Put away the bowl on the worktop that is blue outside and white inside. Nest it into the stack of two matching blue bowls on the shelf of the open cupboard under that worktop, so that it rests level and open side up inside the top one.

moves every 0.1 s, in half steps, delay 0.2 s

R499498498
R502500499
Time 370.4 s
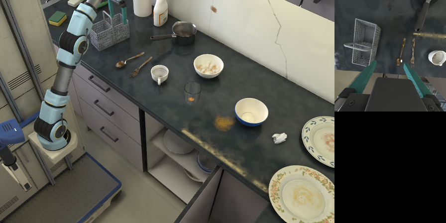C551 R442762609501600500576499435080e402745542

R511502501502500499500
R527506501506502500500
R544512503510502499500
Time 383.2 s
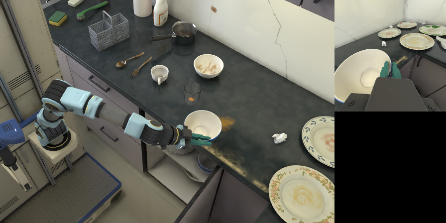C551 R545778439587546519511519402010e407735457

R442572462502494499500
R464590475502494499500
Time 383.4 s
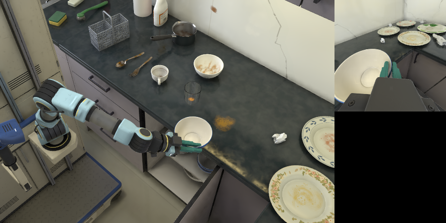C551 R536782433587546519512519402010e400734456

R482602486500494500500
R493606498501494502500
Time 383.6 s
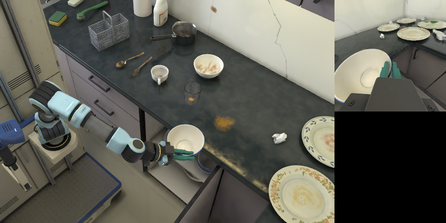C551 R530791430586546522515518403010e398734454

R498604501502494501500
R498604501502494499500e528538451
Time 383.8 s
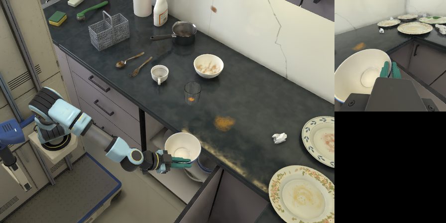C551 R529802428586546523517518403010e398736448

R496604499500494500500
R499604502500494500500
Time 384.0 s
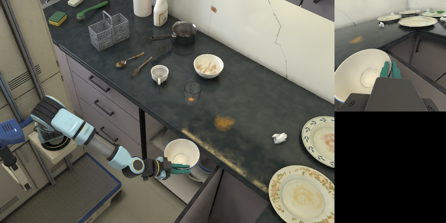C551 R529814428585546525519518404010e400740442

R498604501502494499500
R498606501502494499500
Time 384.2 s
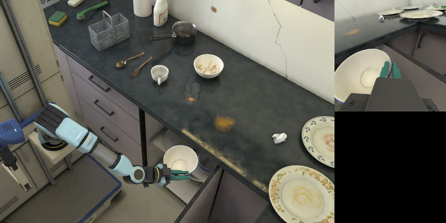C551 R529826429584546527521517404010e403744437

R499604502501494502500
R499604504501496502500
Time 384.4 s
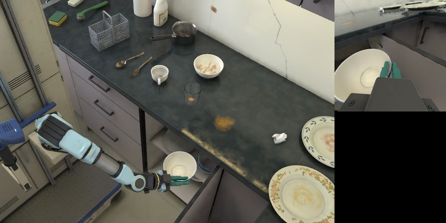C551 R529838429584546529523518404010e406751430

R507602511500496500500
R516600521502496499500
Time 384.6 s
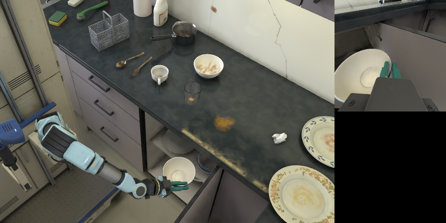C551 R529850429583547531525517405010e409758423

R529590538502496499500
R541576551500496500500
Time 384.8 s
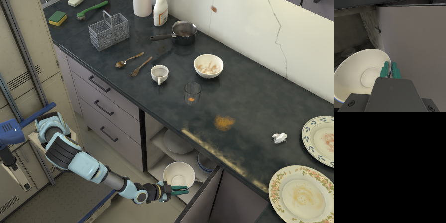C551 R530862430583546532527517405010e412766418

R550558563501496502500
R559540573
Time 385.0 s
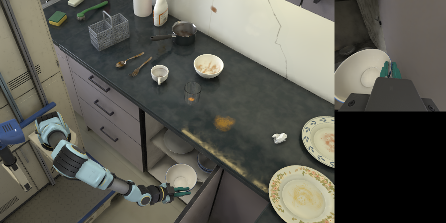C551 R534872435582546533528517406010e417775414

R565522580502498499500
R568510583
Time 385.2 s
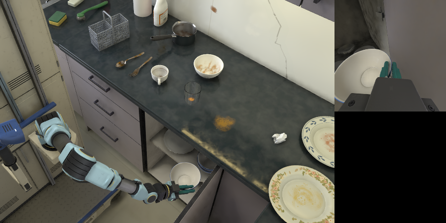C551 R540878442582547534530517406010e424781415

R568504583e573506569
R568498583e577492591
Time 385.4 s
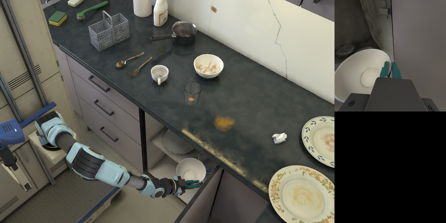C551 R548881451582546535530517406010e431785419

R568496581e567498587
R565496578e559506581
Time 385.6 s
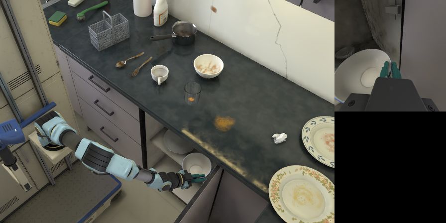C551 R556882460581546535531517406010e439787426

R558496567
R546494554
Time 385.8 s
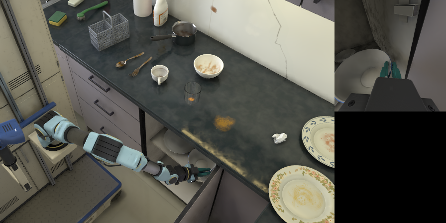C551 R563882469581546535531517406010e447786436

R527496532
R511494516
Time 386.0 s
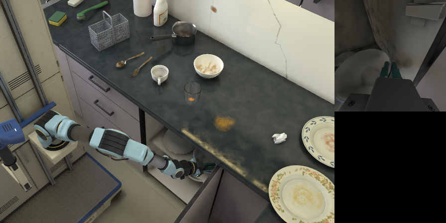C551 R569882476581547535531516406010e453788443

R501494502
hold
